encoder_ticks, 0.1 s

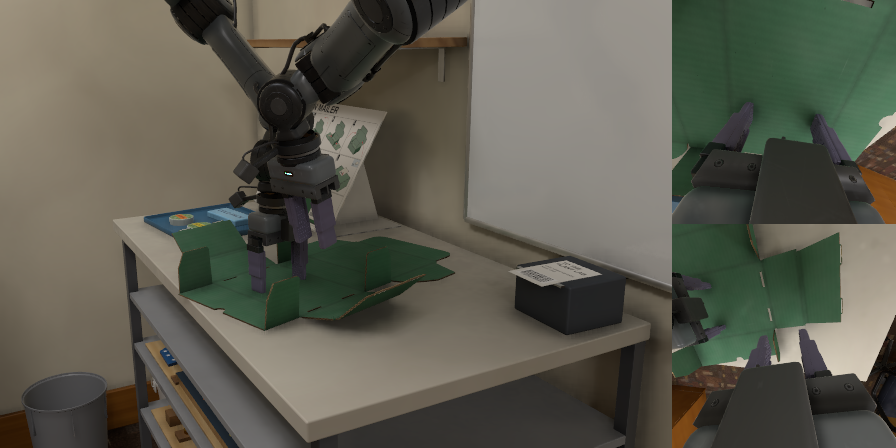R joints 22 49 -78 119 -48 -63 118, 249 -168 137, 21 2 -98, 14 -99 1, 42. L joints 50 2 -118 69 -49 -27 75, 291 1 15, 0 0 -100, -99 -15 0, 84. Torso joints 707. Base. Camera -342 -995 422, 59 77 -25, 79 -61 -1
2303,2604,1163,3402,1506,1330,3390,42,2622,2074,709,2835,1487,1736,2903,84,707,0,0,2048

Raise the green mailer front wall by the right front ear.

2337,2640,999,3436,1806,1293,3216,42,2610,2065,701,2807,1502,1742,2890,84,705,0,0,2048
